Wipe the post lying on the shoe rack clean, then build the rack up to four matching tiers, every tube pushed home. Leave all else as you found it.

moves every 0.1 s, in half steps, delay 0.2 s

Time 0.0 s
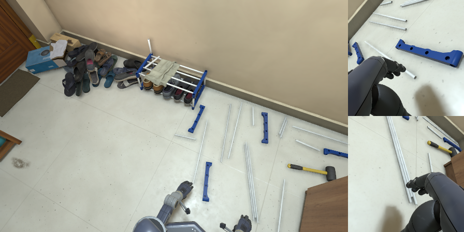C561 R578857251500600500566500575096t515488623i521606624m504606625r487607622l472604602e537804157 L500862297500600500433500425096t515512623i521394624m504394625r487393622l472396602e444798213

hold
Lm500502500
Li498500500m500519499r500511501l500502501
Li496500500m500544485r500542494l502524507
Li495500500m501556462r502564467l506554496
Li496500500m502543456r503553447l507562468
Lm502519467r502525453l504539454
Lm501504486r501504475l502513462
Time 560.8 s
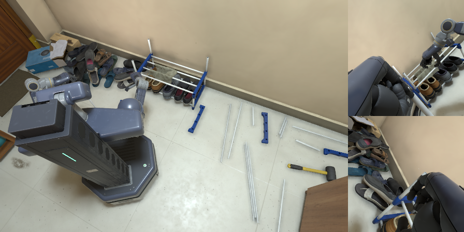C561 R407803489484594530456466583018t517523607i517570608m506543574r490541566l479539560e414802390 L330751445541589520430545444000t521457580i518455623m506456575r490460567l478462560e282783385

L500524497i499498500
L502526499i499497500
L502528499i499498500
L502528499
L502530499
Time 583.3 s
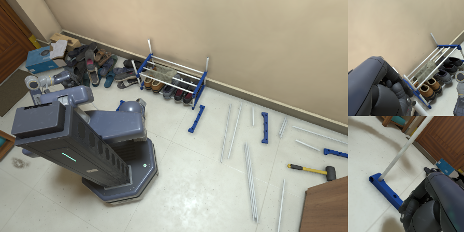C561 R371868457466594503406466509000t522544581i517547624m506544575r490540567l478539560e424811384 L332748446540589519430544444000t521456580i517453624m506456575r490460567l478462560e278781391

R434506522502524513500
R434510522501528514500
R440514520497532512500
R451522515494534509500
R462530509493532508500
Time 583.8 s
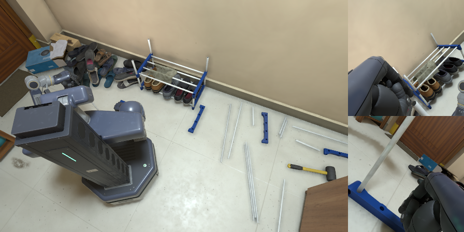C561 R356870463458590512414457527000t522544581i517547624m506544575r490540567l478539560e423811385 L332748446540589519430544444000t521456580i517453624m506456575r490460567l478462560e278781391

R470536507492526503500
R476538508494520502500
R478538511497512500500
R480536510
R487524510500502500500
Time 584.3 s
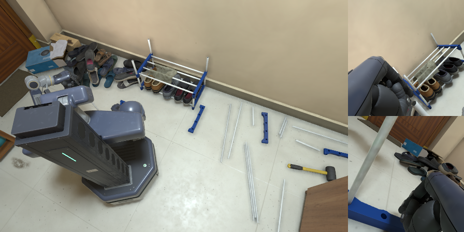C561 R346880466458589516425456549000t522544581i517547624m506544575r490540567l478539560e419810386 L332748446540589519430544444000t521456580i517453624m506456575r490460567l478462560e278781391

R491514504
R497506502
R498500501
hold
hold
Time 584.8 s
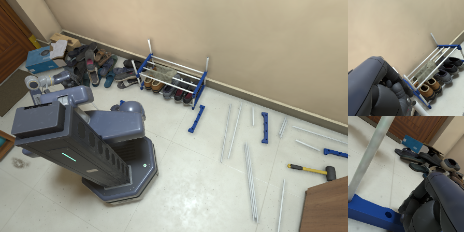C561 R343885468458589516426456551000t522544581i517547624m506544575r490540567l478539560e414808392 L332748446540589519430544444000t521456580i517453624m506456575r490460567l478462560e278781391

hold
Re511502504
hold
Re515502506
hold
R500500500e514500509
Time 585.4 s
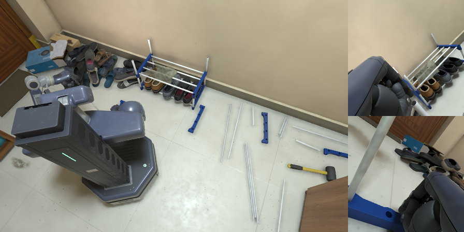C561 R343885468458589516426456551000t522544581i517547624m506544575r490540567l478539560e415809393 L332748446540589519430544444000t521456580i517453624m506456575r490460567l478462560e278781391

R496504501
R497512502
R497512500
R500512497
R500510497
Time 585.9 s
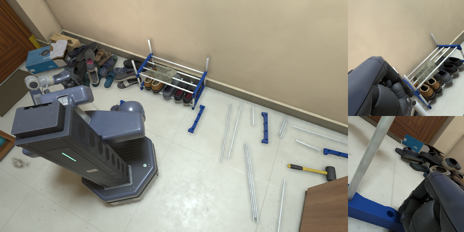C561 R343887468458589516426456551000t522544581i517547624m506544575r490540567l478539560e417808396 L332748446540589519430544444000t521456580i517453624m506456575r490460567l478462560e278781391

R502508496
R504514492
R509520488
R511526484
R513532480i500501500
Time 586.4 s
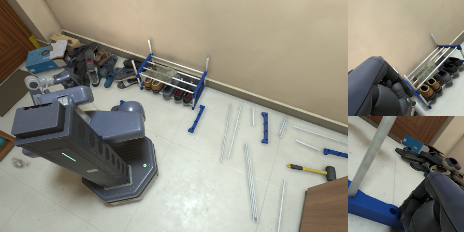C561 R343888468457589517426455550000t522544581i517547624m506544575r490540567l478539560e415807397 L332748446540589519430544444000t521456580i517453624m506456575r490460567l478462560e278781391

R511532482
Ri500498499 L500500500
Ri500497499
hold
Ri500496499
L491500502
L482502503
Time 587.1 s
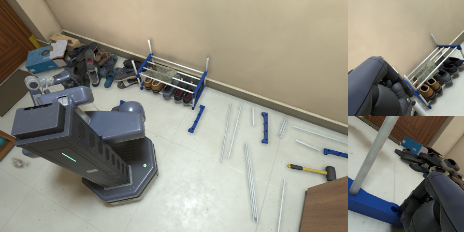C561 R343889467456588518427453550000t522544581i517551625m506544575r490540567l478539560e415807397 L332748446540589519430544444000t521456580i517453624m506456575r490460567l478462560e278781391

L474506505
Ri501494498 L469508506
L476514505
Ri501493497 L487520502
L496522501
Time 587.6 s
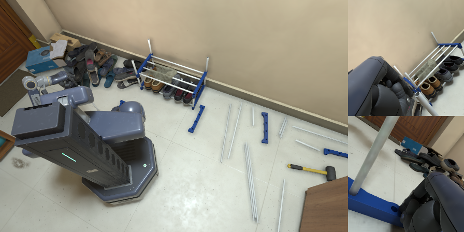C561 R343889467456588518427453550000t522544581i517551626m506544575r490540567l478539560e415808397 L327749447540589520430544444000t521456580i517453624m506456575r490460567l478462560e277782389

Ri501493498 L500518500
L507510500
Ri501491497 L513502500
Ri502490496 L514500499
Ri502489496 L513500498
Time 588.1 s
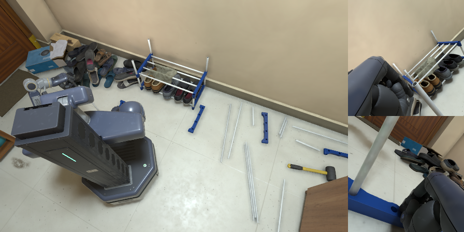C561 R343889467456588518427453550000t522544581i517552626m506544575r490540567l478539560e415808396 L326754447541589519430544444000t521456580i517453624m506456575r490460567l478462560e279786387

L513500498
Ri502487495 L512500499i500499501
Ri502490496 L507500500
Ri502489496
Ri502489496 L494498502
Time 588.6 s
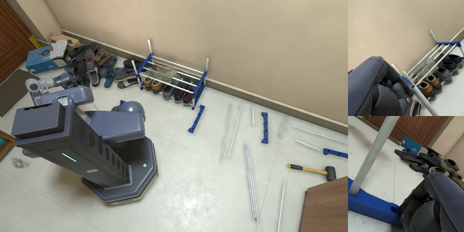C561 R343889467456588518427453550000t522544581i517551625m506544575r490540567l478539560e415808397 L329754446540589519430544444000t521456580i517452624m506456575r490460567l478462560e280786387

L488494504
Ri502487495 L491486502
L500478500
Ri502487495 L519476498
Ri503486495 L532478496
